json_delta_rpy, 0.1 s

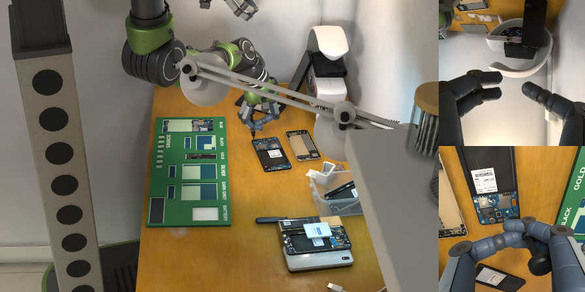R 398 -7 47, -3 1 -100, -99 9 3, 0, tips 0 4 125, 12 -2 128, -12 3 128. L 438 165 303, 71 -29 -64, 35 94 -4, 24, tips 0 21 130, 12 -20 130, -12 -20 130. Base. Camera -116 -1398 1054, 23 78 -58, 96 -28 0

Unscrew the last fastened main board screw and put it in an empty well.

{"right": {"position": {"x": -0.6, "y": 0.6, "z": 0.0}, "rotation": {"roll": 0.1, "pitch": -0.2, "yaw": 6.4}}, "left": {"position": {"x": -0.2, "y": -0.3, "z": 0.2}}}
